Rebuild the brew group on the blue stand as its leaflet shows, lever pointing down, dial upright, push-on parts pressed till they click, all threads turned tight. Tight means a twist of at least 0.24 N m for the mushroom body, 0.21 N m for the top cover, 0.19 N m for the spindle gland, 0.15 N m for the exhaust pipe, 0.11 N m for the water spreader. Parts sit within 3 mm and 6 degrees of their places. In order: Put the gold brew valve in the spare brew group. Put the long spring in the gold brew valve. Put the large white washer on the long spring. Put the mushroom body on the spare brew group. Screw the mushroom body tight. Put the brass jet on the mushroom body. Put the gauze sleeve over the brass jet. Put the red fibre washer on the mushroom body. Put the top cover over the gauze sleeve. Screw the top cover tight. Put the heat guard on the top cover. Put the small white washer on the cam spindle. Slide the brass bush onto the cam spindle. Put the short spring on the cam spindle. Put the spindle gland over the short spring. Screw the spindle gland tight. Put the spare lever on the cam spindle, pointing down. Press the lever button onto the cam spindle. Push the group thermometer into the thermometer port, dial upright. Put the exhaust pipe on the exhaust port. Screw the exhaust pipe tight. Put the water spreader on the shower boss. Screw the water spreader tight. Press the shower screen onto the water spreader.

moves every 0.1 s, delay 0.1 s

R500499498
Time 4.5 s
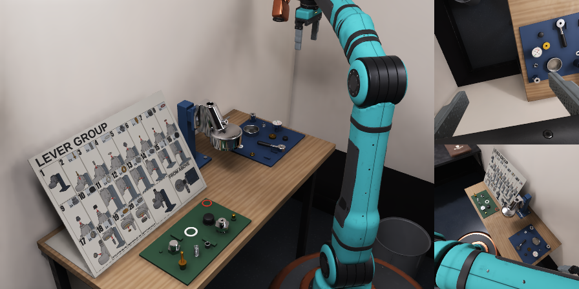C533 R581649632500600500440500420110

B496499495
B487498482
R502498498 B475497465
B464497450
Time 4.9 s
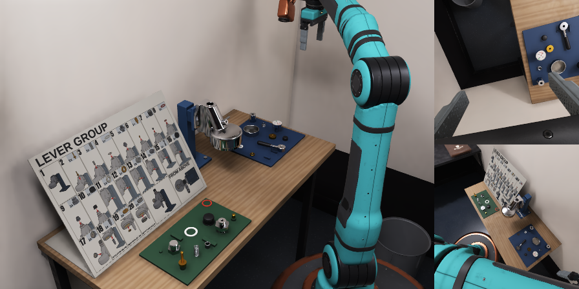C533 R593649631500600500435500424110

B456496439
B452496434
B452496434
B456497439
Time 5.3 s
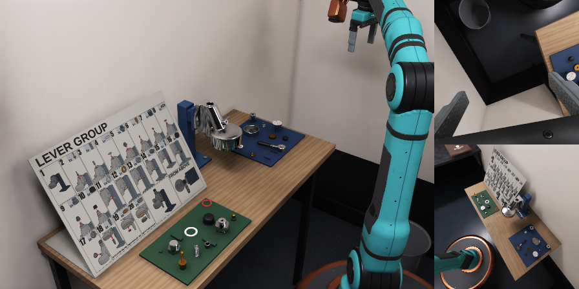C533 R638649620500600500422500437110

B464497450
B476497466
B489498483
hold
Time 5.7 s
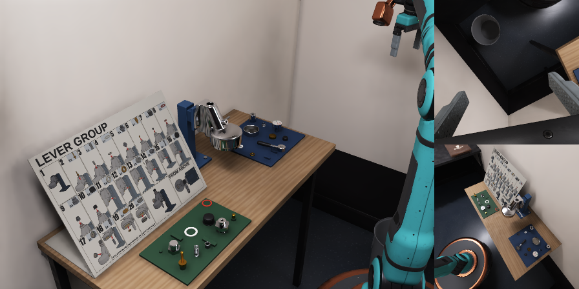C533 R662649610500600500416500446110

hold
hold
hold
R492499491
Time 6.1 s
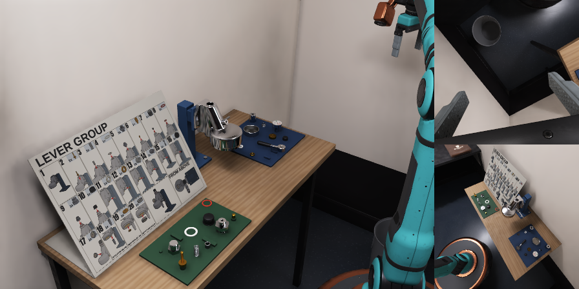C533 R663649611500600500416500446110

R482501483499500500500
R468502470499500499500
R458503460498500499500
R449504453498500498500
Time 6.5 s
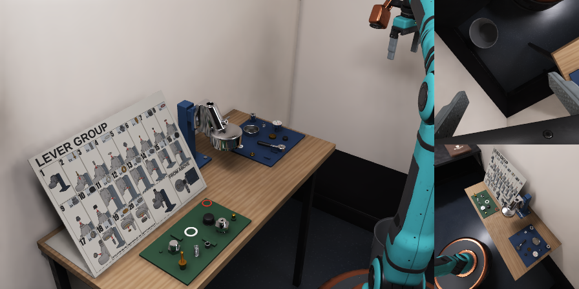C533 R653650603501600499416500446110

R445504450498499498500
R443505448498499499500
R443505447498498499500
R443505447
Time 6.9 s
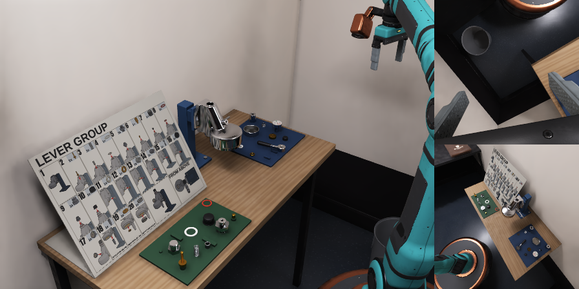C533 R634652586503600496417501445110

R443505447499497500500
R443505447499497500500
R443506447499496500500
R443506448499496500500
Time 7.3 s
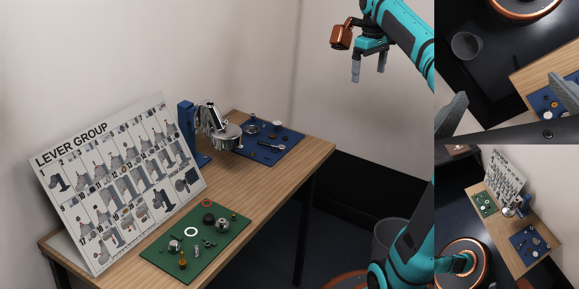C533 R617654570505600496418501442110

R443506448499496501500
R443506448499495501500
R443505448500495501500
R444505448500495501500
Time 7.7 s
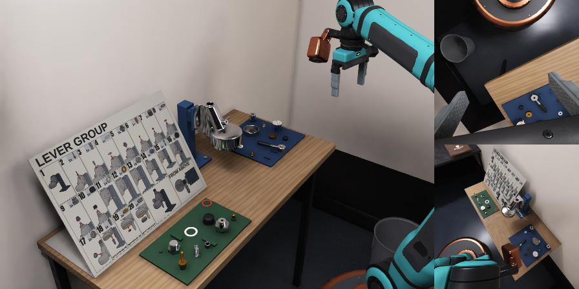C533 R595657551506600495422502437110

R444505449499494502500
R445506449499494502500
R446506449499494502500
R446506449499494502500
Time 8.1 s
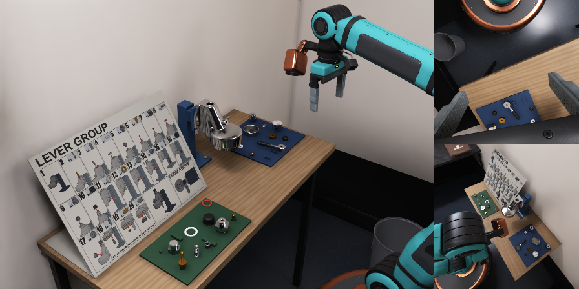C533 R576659534506600496427502432110

R446506449499494502500
R445506449499494502500
R444506448499494502500
R443506447499495502500
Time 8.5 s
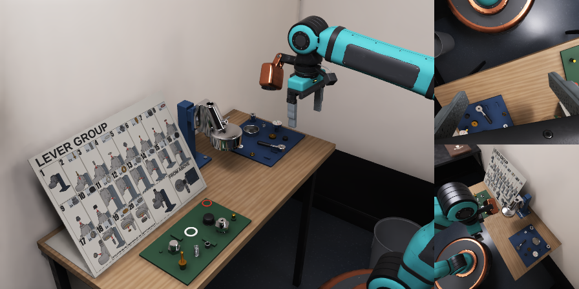C533 R558662517505600497432501427110

R443506446499495502500
R443506446499496502500
R443506446500496502500
R443506446500496502500
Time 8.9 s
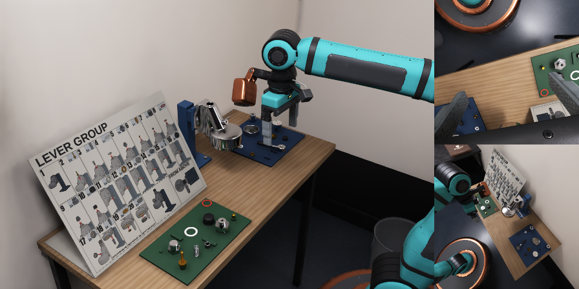C533 R538664499504600497436501423110

R443506446500496502500
R443507446500497502500
R443507446501498502500
R445506448501498502500
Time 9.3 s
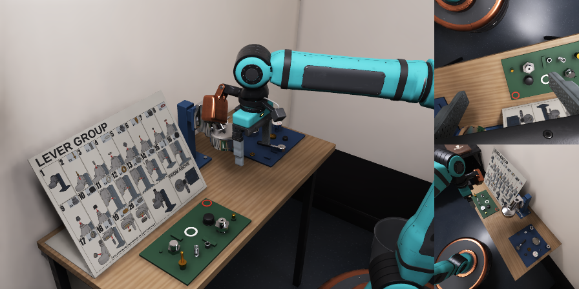C533 R522666483503600498439501421110

R449506451501499503500
R458504460
R469503470500500502500
R481501482
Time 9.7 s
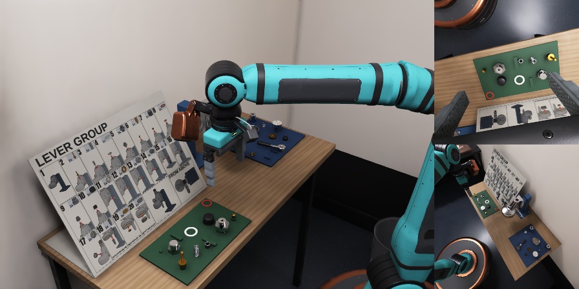C533 R504669466501600501440501420110

hold
hold
hold
hold
hold
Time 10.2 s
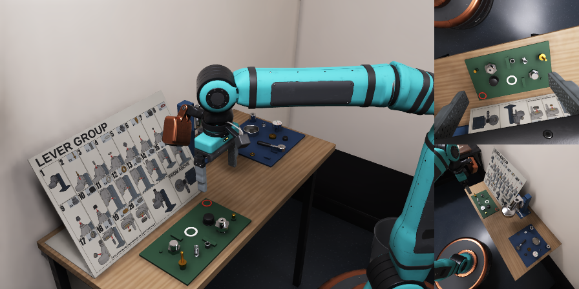C533 R501669464501600500440500420110

hold
R502498500
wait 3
R498506496
R493514493
R486527488
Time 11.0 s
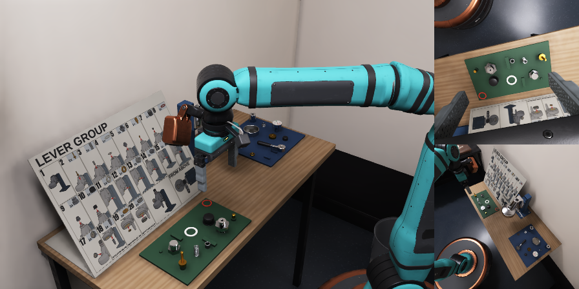C533 R501669464500600500440500420110

R480537485500499500460
R475547481500499500460
R472552479500500500460
R471554478500500501460
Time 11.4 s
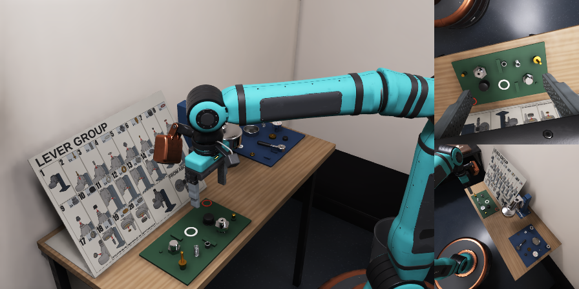C533 R495681460501600500440501420084

R471554478500500501460
R473549479500500501479
R476544482
R482533486
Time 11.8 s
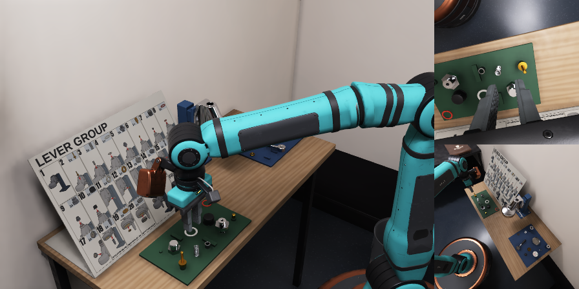C533 R483702451501600501440501420024

R488523490
R494512494
hold
hold
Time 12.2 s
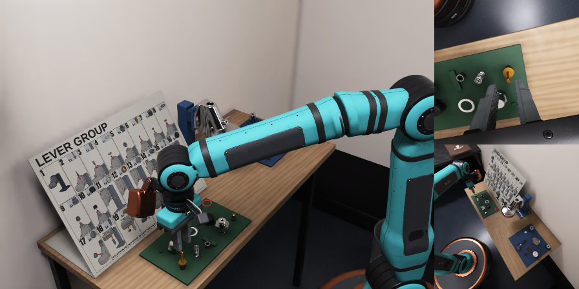C533 R479710448501600500440501420024

hold
R501505500
R501511500
R501515500
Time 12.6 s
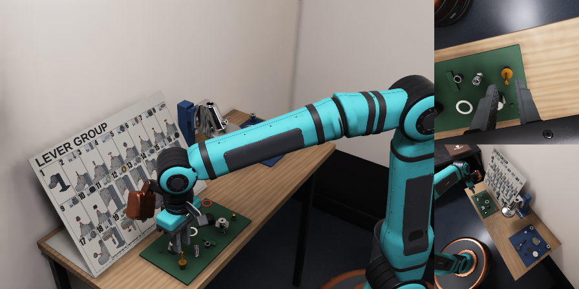C533 R479712448500600500440500420024

R501515500
R501512500500500501500
R501509499
R501505499
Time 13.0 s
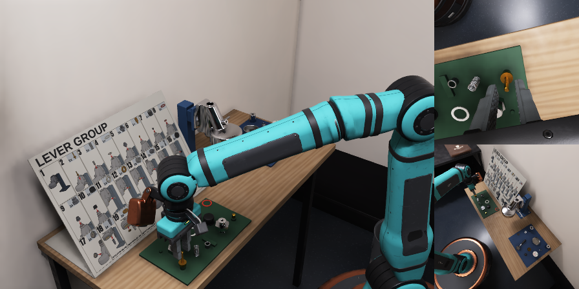C533 R478717448500600500440500420024

hold
hold
R501499500500500500476
hold
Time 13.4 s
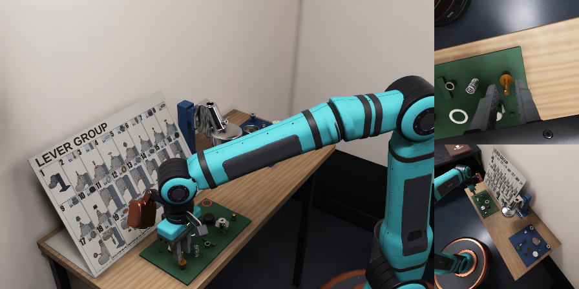C533 R478718448500600500440500420020

hold
hold
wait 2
R501489500
R502478502
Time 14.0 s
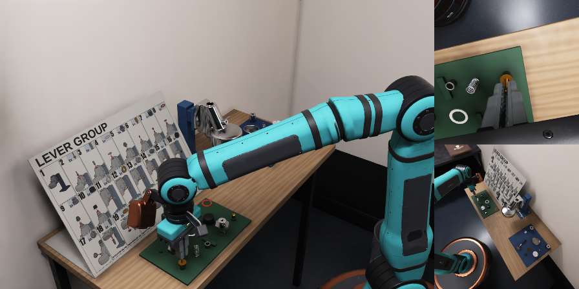C533 R478717448500600500440500420005

R503465512
R506458524499500500500
R508454539498500499500
R510454549
